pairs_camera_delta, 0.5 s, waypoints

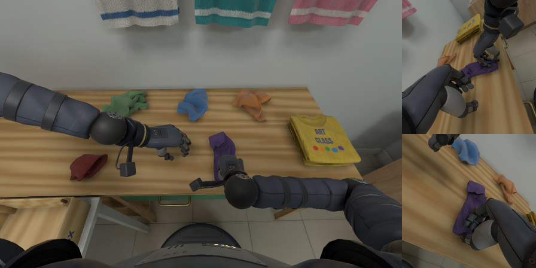R 77 143 587, 1 54 84, 2 -84 54, 12, tips 16 31 124, 21 57 125, 4 58 125, -12 55 122, -28 59 109. L -75 67 523, 13 54 83, -93 36 -9, 26, tips 15 -26 124, 21 -67 125, 4 -68 125, -13 -68 122, -28 -70 109. Base. Head 0 54. Camera 1357, 0 -58 -81

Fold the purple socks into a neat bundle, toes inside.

R: position x=+0 y=-1 z=+4 rotation rx=-0.3 ry=+0.0 rz=+0.0 grip=-12 thumb thumb_x=-1 thumb_y=+9 thumb_z=+0 index index_x=+1 index_y=-10 index_z=-1 middle middle_x=+0 middle_y=-8 middle_z=+0 ring ring_x=+0 ring_y=-8 ring_z=-1 little little_x=+0 little_y=-9 little_z=+0 | L: position x=+0 y=+0 z=+0 rotation rx=+0.2 ry=+0.7 rz=+0.0 grip=+1 thumb thumb_x=+0 thumb_y=+1 thumb_z=+0 index index_x=+0 index_y=-1 index_z=+0 middle middle_x=+0 middle_y=+1 middle_z=-1 ring ring_x=+0 ring_y=+0 ring_z=+1 little little_x=+0 little_y=+0 little_z=+0 | base forward=+0 left=+0 turn_left=+0.0
